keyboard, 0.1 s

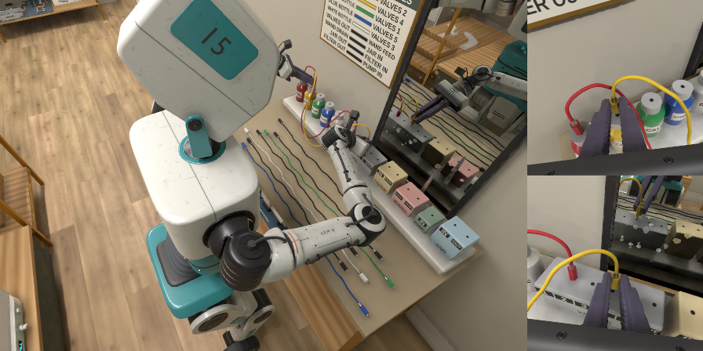R 373 805 805, 63 57 53, 65 -1 -76, 13. L 196 765 1133, 81 57 15, 18 0 -98, 13. Base. Camera 942, 0 78 63, 100 1 0

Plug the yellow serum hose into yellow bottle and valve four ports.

R> f2 x13 L> a1 f2 x13
